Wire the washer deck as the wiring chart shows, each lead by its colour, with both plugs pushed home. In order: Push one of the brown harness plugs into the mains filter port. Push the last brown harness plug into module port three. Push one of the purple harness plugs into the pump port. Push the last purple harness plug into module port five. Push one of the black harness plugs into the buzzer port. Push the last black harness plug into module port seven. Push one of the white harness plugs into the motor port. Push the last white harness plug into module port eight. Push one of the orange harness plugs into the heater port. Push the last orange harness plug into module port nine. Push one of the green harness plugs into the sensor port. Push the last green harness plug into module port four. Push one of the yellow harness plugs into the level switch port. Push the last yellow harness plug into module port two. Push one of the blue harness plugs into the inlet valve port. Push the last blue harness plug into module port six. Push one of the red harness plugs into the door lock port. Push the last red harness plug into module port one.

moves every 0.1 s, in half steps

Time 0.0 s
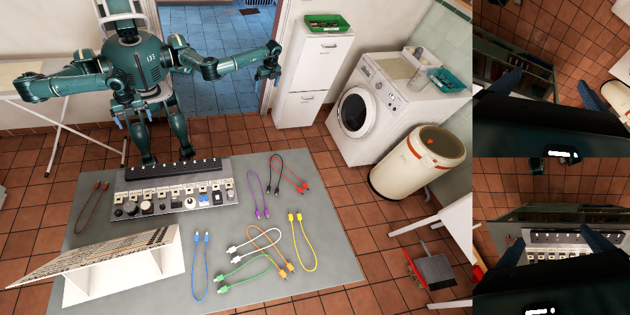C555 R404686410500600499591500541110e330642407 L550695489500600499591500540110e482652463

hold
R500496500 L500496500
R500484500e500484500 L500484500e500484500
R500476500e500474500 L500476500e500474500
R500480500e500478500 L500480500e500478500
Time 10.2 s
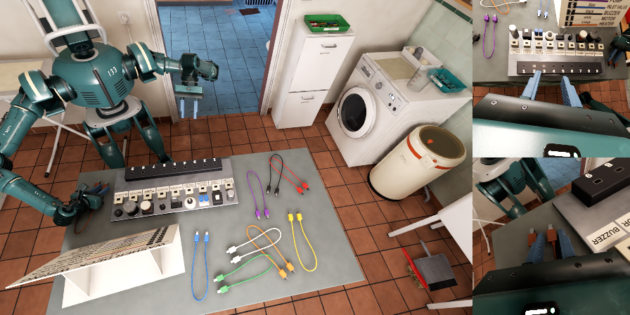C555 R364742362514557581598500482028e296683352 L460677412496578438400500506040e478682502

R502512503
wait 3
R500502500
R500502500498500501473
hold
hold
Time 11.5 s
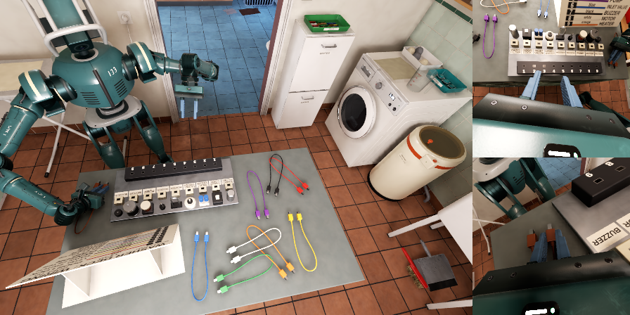C555 R364741362514558581598500482017e296683352 L460677412496578438400500506040e478682502

R502446506498504501500e480470497 L480504493497506500500
R505422514497508502500e473460497 L458512484496514501503
R511400522495512506500e462450503 L426522470494524502500
R514386529492518509500e464442504 L398528458490532503500
R515380531488522511500 L380534454488536504500
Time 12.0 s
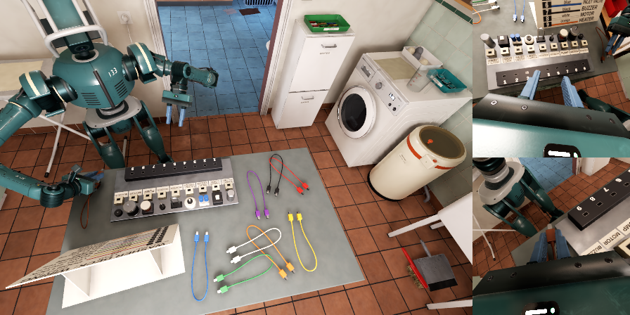C555 R367716368520563575596504471017e288671353 L442682405482574435403499525043e477688495

R517376527487524512500 L375534458488538504500
R518374521483528515500 L373538462488538507500
R516376518483532515500 L374540466488538507500
R513374518482536513500e483438515 L374546473486536508500
R512374516483540510500e483436517 L376550479485532511500
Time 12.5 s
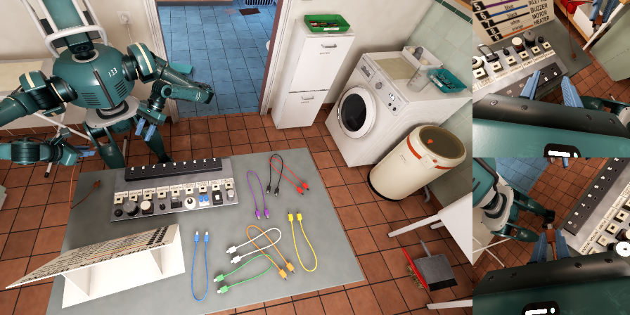C555 R371686373530576558584508447017e282656356 L411691397459566437416499554043e471700479

R510374520485546506500e483440520 L379556484485530511500
R509376523487548502500e484444522 L382560487484528512500
R505388524490546500500e487450522 L393562489484524512500
R504404522493540498500e491456521 L409560490487518509500
R502434513496526498500e496468515 L437554489492510506500
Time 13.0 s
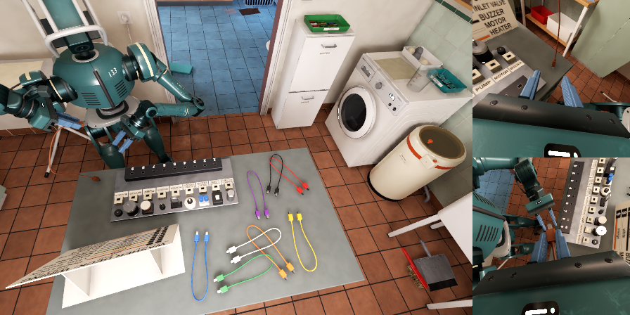C555 R373653379549582531553501415017e279641361 L380708393437551441432500573043e458717473

R500462507499512498500 L465550489496504505500
R501480502 L481546487498502501500
R500486500 L486542488
R500486500 L486538488
R500482500 L487538489
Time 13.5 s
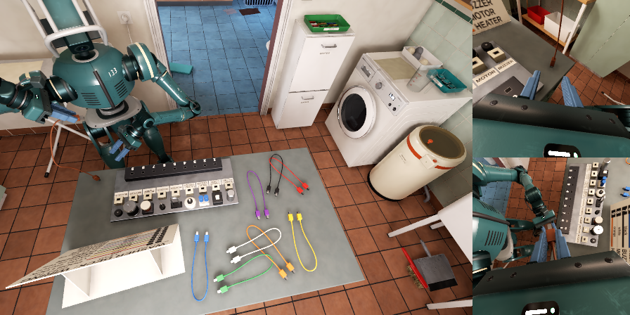C555 R373648380550582529551500414017e279638362 L375718390436550442433500574043e453724475

R500478500 L489534488
R500478500 L490530490
R500482500 L492520493
R502486499 L496512495
L499508498
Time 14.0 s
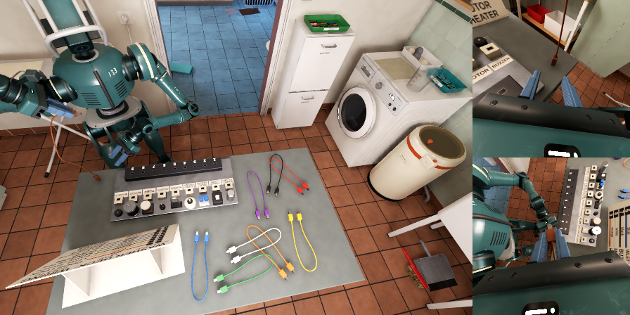C555 R373642379550582529551500414017e281636363 L372725387436550442433500574043e450726475

R500498500
hold
hold
L486504491
L469510478
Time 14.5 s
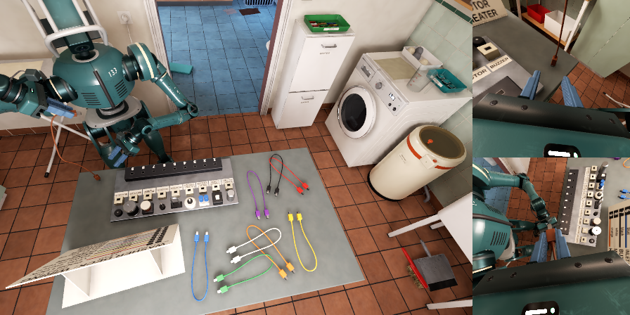C555 R373642380550582529551500414017e281636363 L370726386436550442433500574043e449727474

L450518465
L441524457
L443526460
L455526466
L466524470
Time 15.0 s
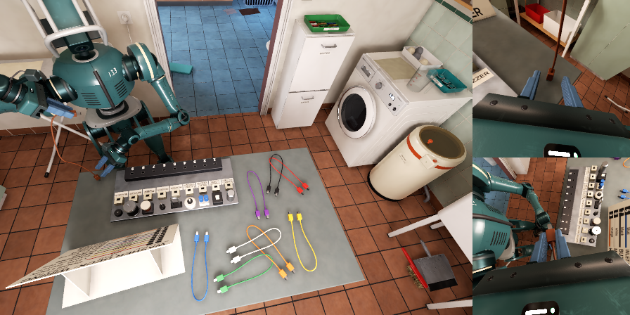C555 R373642380550582529551500414017e281636363 L357733376436550442433500574043e437731464

L472522476
L480518483
L486512488
L495506494
L499502498
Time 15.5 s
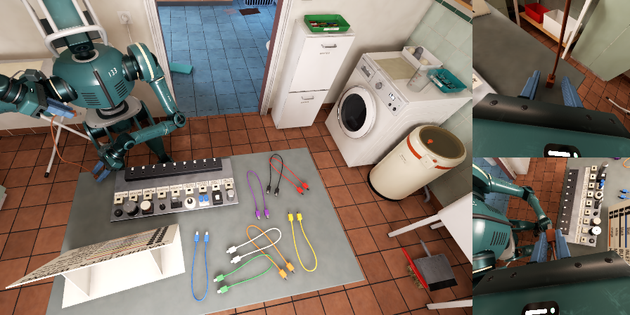C555 R373642380550582529551500414017e281636363 L353736372436550442433500574043e432732461

hold
L500500500
L500500500500500500460
L500500500500500500460
L500500500500500500461
hold
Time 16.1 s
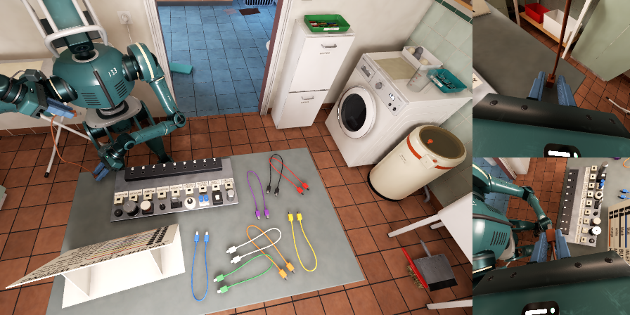C555 R373642379550582529551500414017e281636363 L353736372436550442433500574021e432732461

hold
hold
hold
hold
R502486496498512501500 L500482500
R505470489498528501500 L500460500
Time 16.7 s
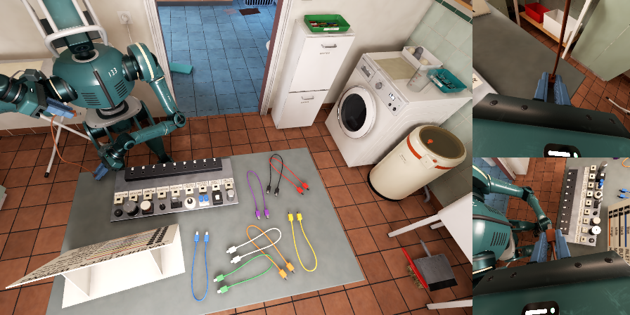C555 R373642379550582529550500413017e281635363 L353736372436550442433500574013e432731460

R505450484500546500500 L500434500
R506440478500558500500e497456527 L499422498
R506446481498552501500 L499430498
R503460488497536500500 L500450500
R502480493499518498500 L500476500
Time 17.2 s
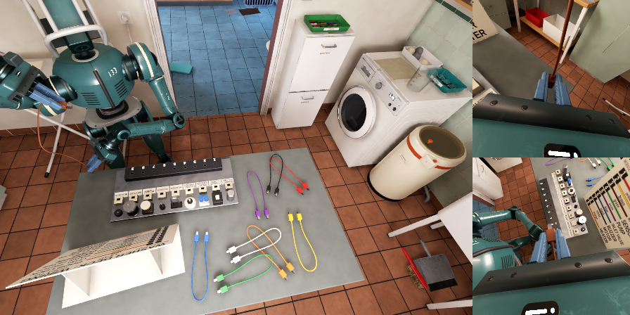C555 R374628375557582504507500400017e281626369 L353718372436550442433500574013e433726453

hold
hold
R500500500
B500501501
B500504508
B501509521
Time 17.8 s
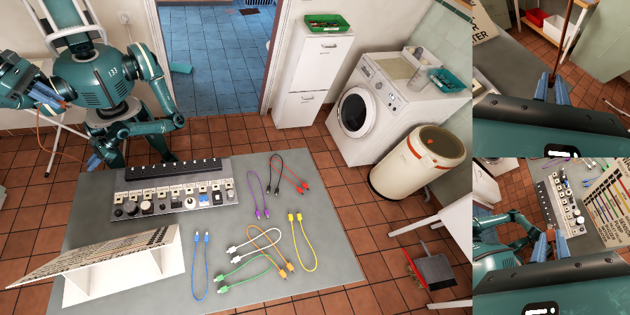C555 R375627374558582503505500400017e283625369 L353717372436550441432500574013e434726454

B501515537
B501521550
B501525561
B502528568
B502530572
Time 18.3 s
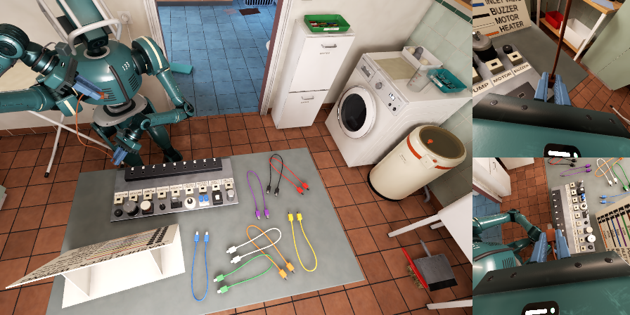C555 R399627386556582513522500403017e313625364 L378717380447550431421500561013e445726477

B501530572
B501529569
B501526562
B501521551
B501515538
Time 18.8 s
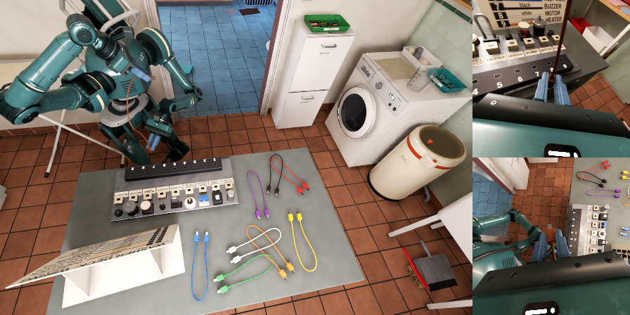C555 R431627411551582526546500411017e351625368 L412717400466550420408500539013e452726509

L499500498500500500500 B501510524
L499500498
hold
hold
hold
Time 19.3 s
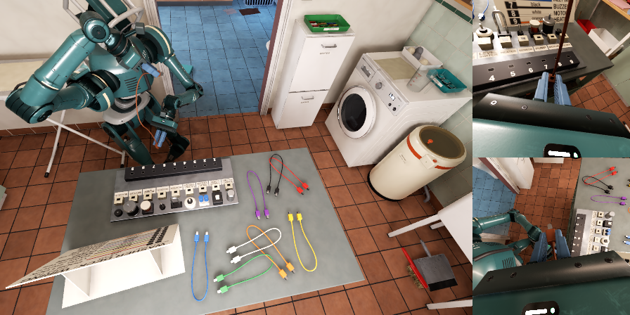C555 R437627417550582529551500414017e358625369 L419717406471550418406500534013e453726514

hold
hold
hold
R499496496496510505500 L500486500
R502492493494520512500 L500470500
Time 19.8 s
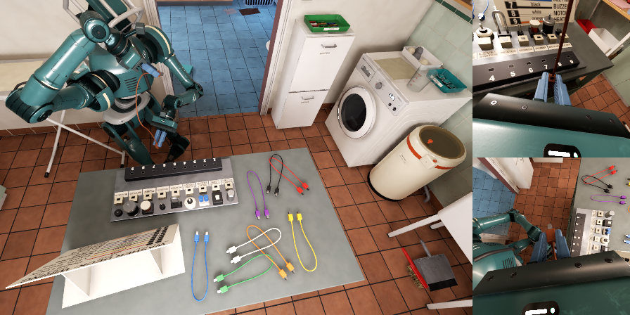C555 R437627417549583527549500413017e358625370 L419716406471550418406500534013e453726514

R502488493493524515500 L500462500
R501490492493522515500 L500468500
L500480500
R500498497498504501500
hold
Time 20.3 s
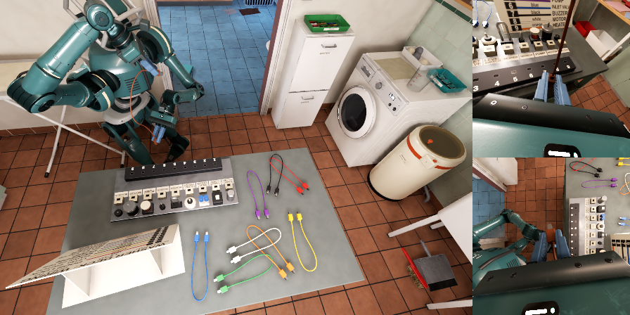C555 R438625416545588517536500407017e361619374 L419710406471550418406500534013e455723511

hold
hold
B502497496
B506493490
B509490486
B506493490
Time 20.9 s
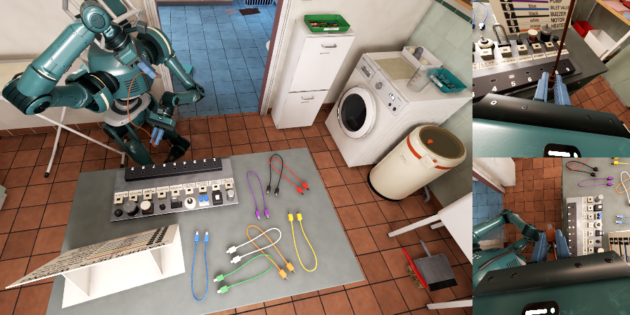C555 R436625411545588516533500406017e358619371 L418710401469550419407500536013e456723506

hold
hold
hold
hold
hold
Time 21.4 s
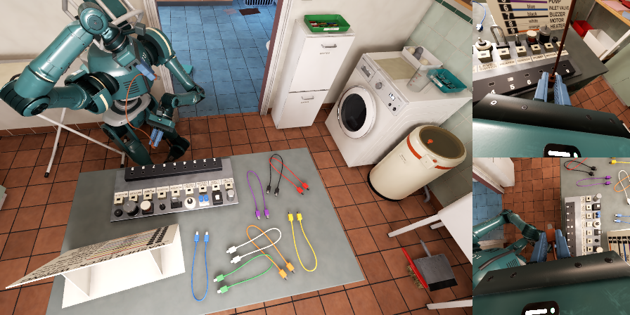C555 R436625410546588516533500406017e358619370 L417710400468550419407500537013e456723505

hold
hold
hold
hold
R502492496500512500500 L500484500
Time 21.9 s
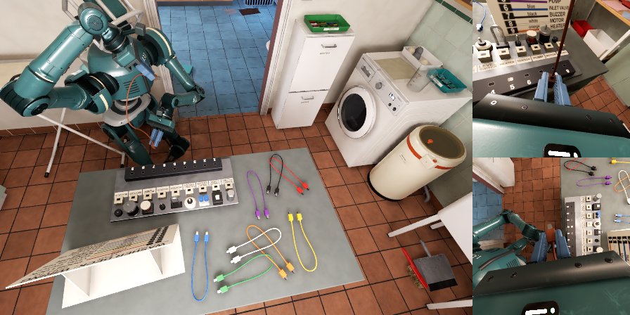C555 R436625410546588516533500406017e358619370 L417710400468550419407500537013e456723505

R503484490500526500500 L500468500
R502480489500530500500 L500462500
R502482489500528500500 L500464500
R502490493499518498500 L500478500
L500492500
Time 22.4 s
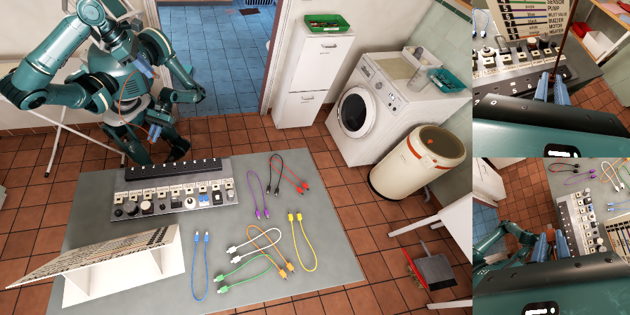C555 R437621407548587505511500401017e357616373 L418702401468550419407500537013e458719501

hold
hold
hold
B499498501
B499494502
B498493503
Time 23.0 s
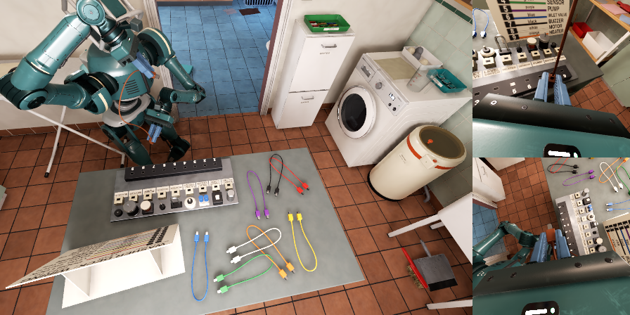C555 R436621407548587505511499401017e357616373 L417702400468550419407500537013e457719500

B499495502
hold
hold
hold
hold
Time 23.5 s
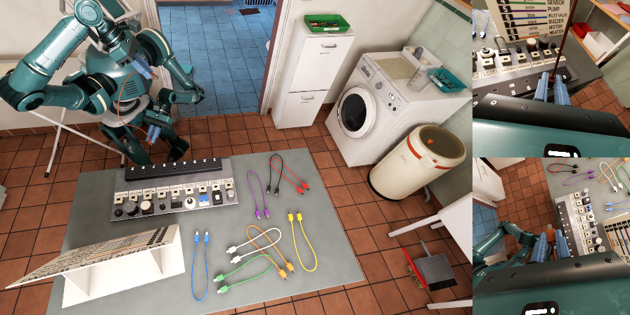C555 R436621406548587505511500401017e356616372 L417702399469550419407500536013e456719500

R502506476500512503500 L520506497500494497500
R506512451500528507500 L545512494500486497500
R511522417500546510500 L577516486500478497500
R514528393501560514500 L599520480502472496500
R514534381503568515500 L615518470500470497500
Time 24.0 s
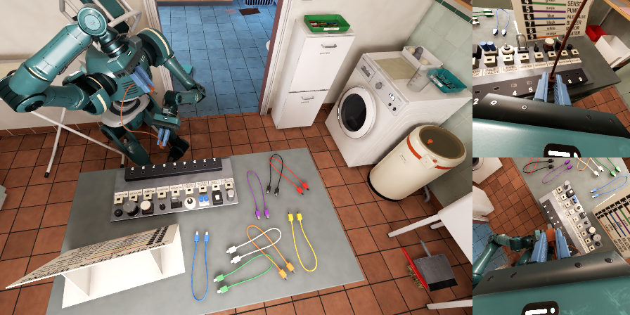C555 R438625390541591492480500402017e357617371 L431705396482551416403502522013e458719503

R513538382505570516500e516500501 L618518465497470500500
R510544381506570515500e520502500 L614522466497468502500
R506550386507566512500e524510495 L605526470497464502500
R502560402507558510500e519518489 L583540479498466501500
R500566423506546508500e514520485 L562552489498470501500
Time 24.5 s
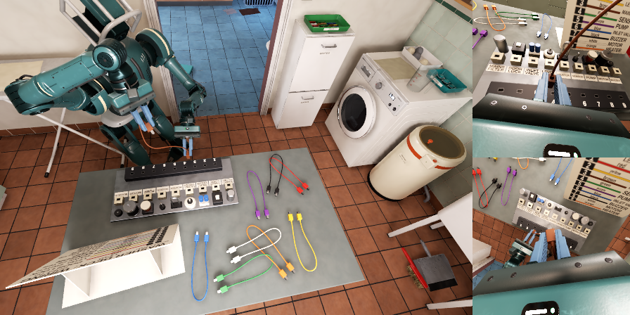C555 R440638360520596480427500432017e362619370 L460712388507550414400501492013e458719502

R501560457504528505500 L535552497498480501500
R501546484 L512542499500492500500
R499524498500502500500 L500524500
hold
R500500500
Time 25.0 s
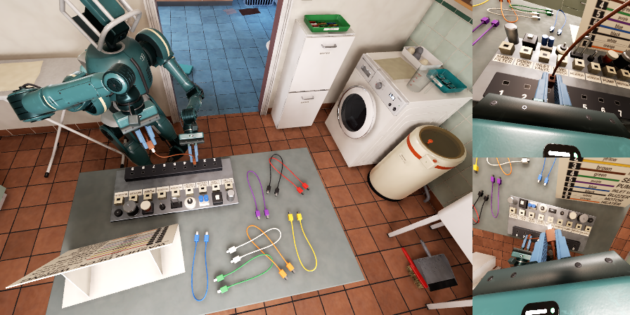C555 R440648354515597479419500441017e362622367 L464721387514550414401500484013e455723504

L500500500
R500500500
hold
hold
L501512502
L500526503
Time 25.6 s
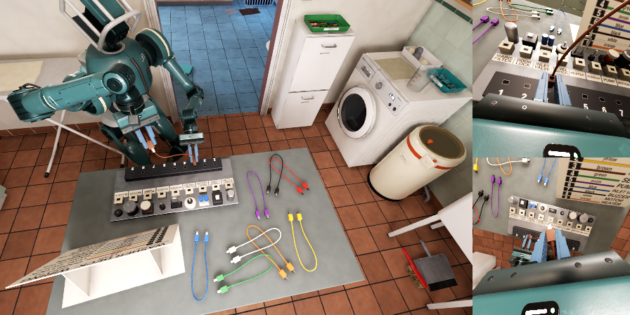C555 R440648354515597479419500441017e362622367 L465723387514550414401500484013e455723504

L500528503
L501520502
L500518500
L500516500
L501514502
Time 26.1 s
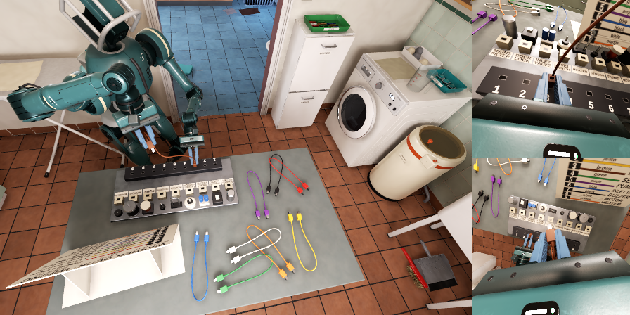C555 R440648354515597479419500441017e362622367 L464727387514549414401500484013e453725506

L501510502
hold
hold
L501512502
L501520502
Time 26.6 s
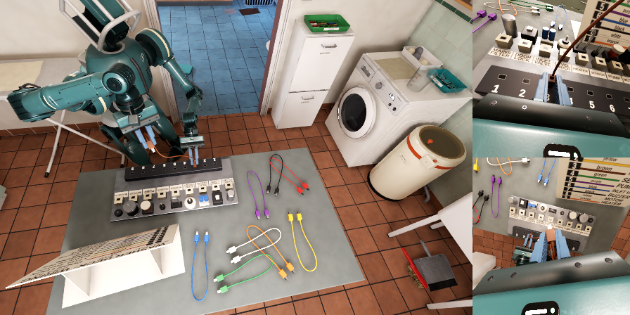C555 R440648354515597479419500441017e362622367 L464728387514548414401500484013e453725506

L501526502
L501530502
L503530500
hold
hold
L501516502
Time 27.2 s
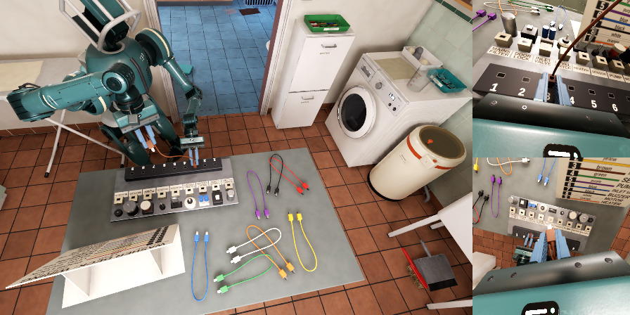C555 R439648354515597479419500441017e362622367 L464729387514547413401500484013e452726507

L501510502
L501502502
L501498502
L501496502
hold
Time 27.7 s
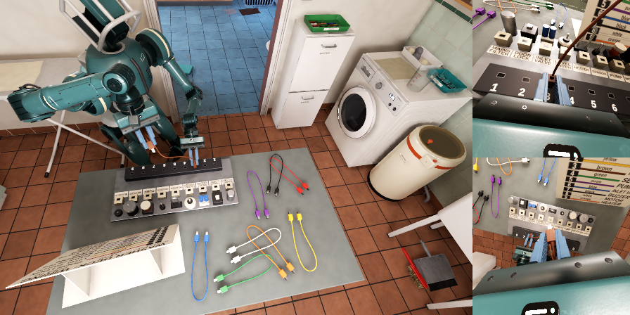C555 R440648354515597479419500441017e362623367 L464729387514549414401500484013e453726506

hold
L501496502500498500515
hold
hold
hold
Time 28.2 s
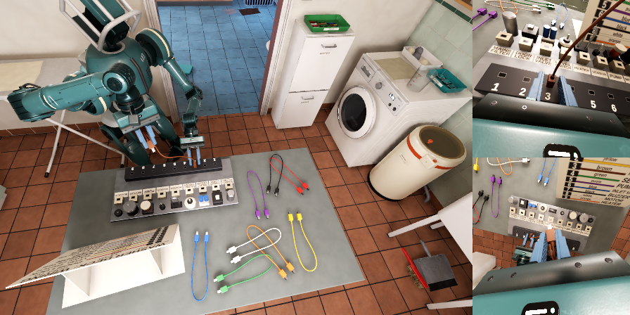C555 R440648354515597479419500441017e362622367 L465729388515549414401500483028e453726506

L499496506
L498488514
R500500500500502500500 L496478528
R503502500503504500500 L494468542503500500500
R511514505507512502500 L503464555506500501500
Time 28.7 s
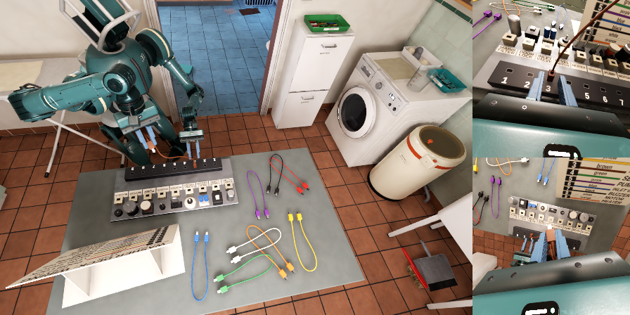C555 R440649354514597480418501443017e362622367 L463723395515550415401500483028e454726510

R524530509511528505500 L519462560508500501500
R537544513516542505500 L533466565512498503500
R547552517521552505500 L541470566515496504500
R553556518522558503500 L544470567515496504500
R557558520524560502500 L543470565514496502500
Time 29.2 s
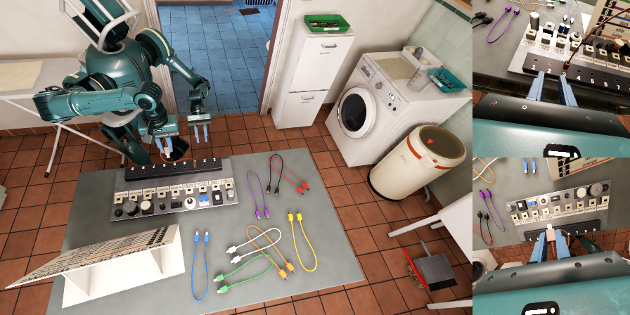C555 R452661358504600494401503485017e376625369 L473714413516560422402500480028e463720520

R558558522526560498500 L540474565512496503500
R558556522524560495500 L536476563512496503500
R560556521522560493500e538522504 L535476561511496502500
R564556520521560492500 L534476560510496503500
R566558519522560489500 L532478561510494503500
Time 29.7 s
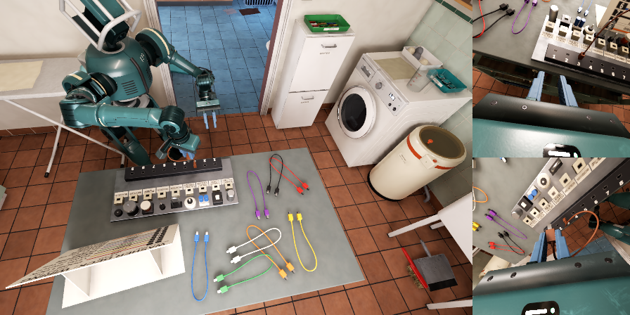C555 R468677364511599512409505541017e388631370 L483708430517568429403500477028e469714530

R569560516522560486500 L528480562510494503500
R571560512521560485500 L526480563510494503500
R574562510520560483500 L527482564510492503500e508484534
R578566508519558481500 L528482569510492503500e506484535
R580570501517558480500 L526482573512492503500
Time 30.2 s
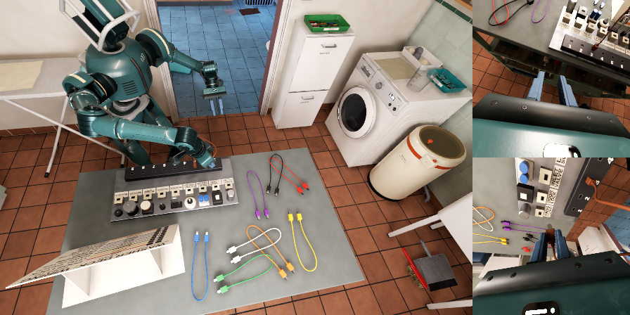C555 R486692366532593518441505580017e395641370 L489703446520574436404500471028e472709540

R581572495518558477500 L524482574514490505500
R580576494517554475500 L523484572514490505500
R566580492512544479500 L521488562511492505500
R544582492507530485500 L514492542507494502500
R522572496501516492500 L507496520
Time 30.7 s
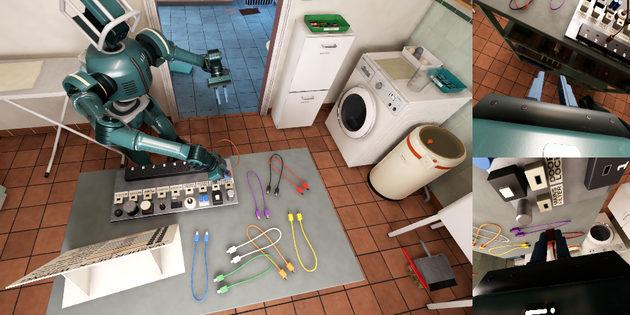C555 R505715365555583511482499598017e402653371 L495699463522581445407500463028e473703550

R508554497 L502498506
R502530499
R500512500
L500502500501500502500
R498500501
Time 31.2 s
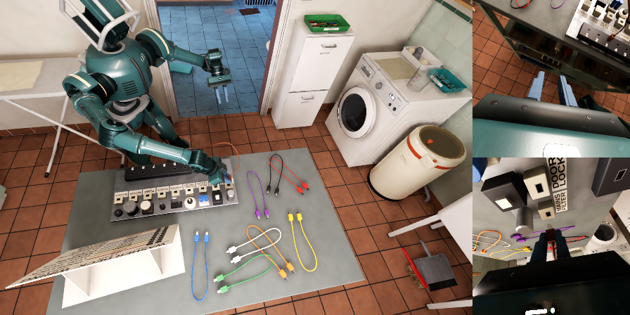C555 R506721365556582509483500599017e404657371 L495699463521581446407500463028e473703550

L500500500
hold
R500506500
R499520498
R497530500
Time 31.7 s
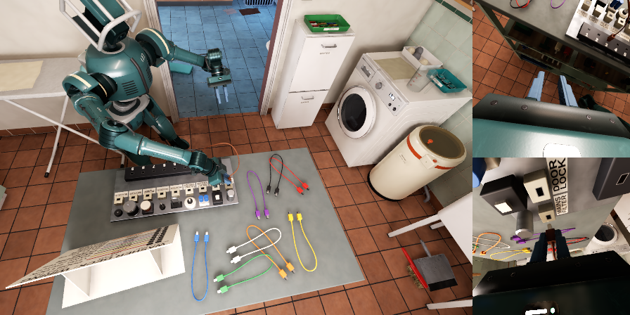C555 R506724365556582509483500599017e404658371 L495699464521581446407500463028e473703550

R497528500
R497522500
R499518498
R500516500
R500514500
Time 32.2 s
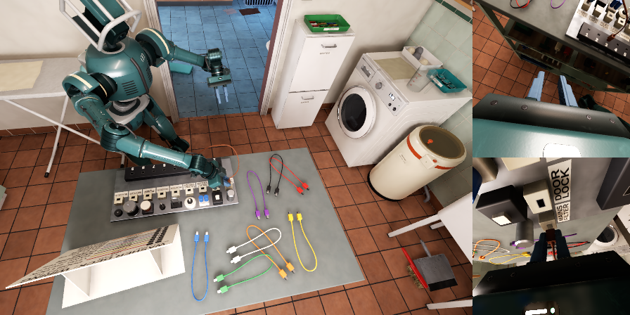C555 R505729365556582510483500599017e404661371 L495699464521581446407500463028e473703550

R499514498500500500500
R499512498
hold
hold
R500514500
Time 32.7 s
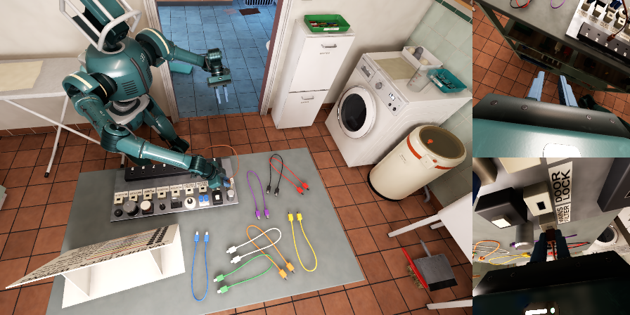C555 R505730365557582510483500599017e404662371 L495699464521581446407500463028e473703550

R500520500
R500526500
R500532500
R500532500
hold
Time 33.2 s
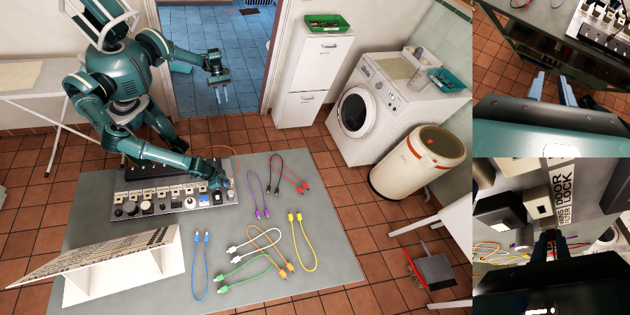C555 R505731365558581510483500599017e404663371 L495699464521581446407500463028e473703550

hold
R500516500
R500510500
R500502500
R500498500
R500496500
hold
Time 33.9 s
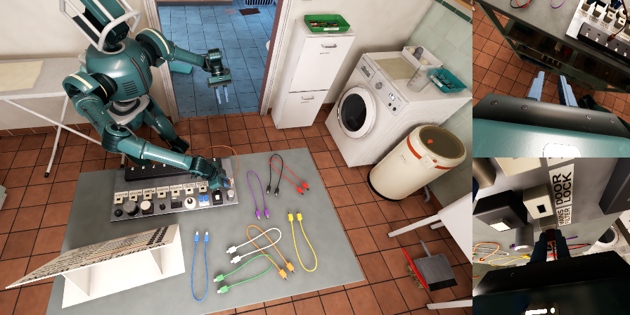C555 R505731365556582510483500599017e404662371 L495699464521581446407500463028e473703550

hold
R500496500500500500513
hold
hold
hold
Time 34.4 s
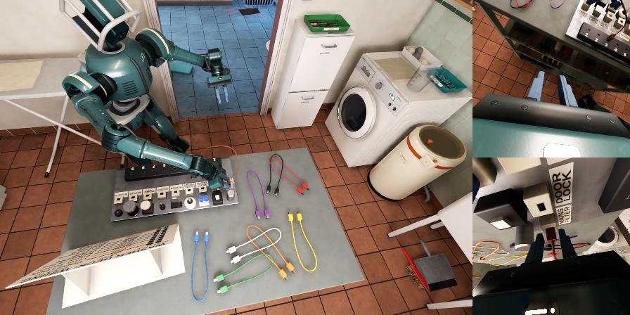C555 R505731365556582509483500599030e404662371 L495699463521581446407500463028e473703550

R494496499
R489484498
R485464496
R482440496
R482422499500498500500
